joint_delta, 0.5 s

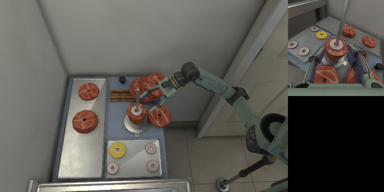R joints 60 59 -64 121 -92 73 -26, 717 127 159, 33 76 -56, 94 -30 15, 66. Torso joints 607. Base. Camera 388 591 1089, 33 -43 -84, -75 -66 4

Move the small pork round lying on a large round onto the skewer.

R401496566240710551218546 B500500500
